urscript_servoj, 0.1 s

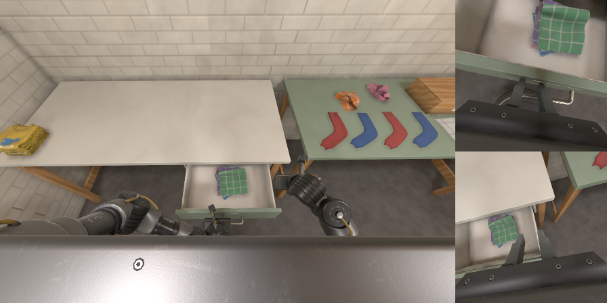R joints -9 20 -17 132 -22 -85 47, 403 -225 961, 56 0 -83, 0 -100 0, 27. L joints 30 11 -122 88 33 -78 89, 293 44 745, 52 0 -85, 0 -100 0, 26. Torso joints 911. Base. Head 0 57. Camera 118 0 1594, 54 0 -84, 0 -100 0
servoj([-0.1646, 0.3421, -0.2945, 2.3000, -0.3763, -1.4778, 0.8188]) # right
rq_move(192) # right
servoj([0.5228, 0.1859, -2.1261, 1.5331, 0.5752, -1.3550, 1.5590]) # left
rq_move(194) # left
set_torso([0.911])
set_base([0.000, 0.000, 0.0000])
set_head([0.0017, 0.9988])

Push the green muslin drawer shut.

servoj([-0.1650, 0.3358, -0.2899, 2.2968, -0.3700, -1.4774, 0.8049]) # right
servoj([0.5379, 0.1922, -2.0660, 1.4870, 0.5332, -1.3078, 1.5475]) # left
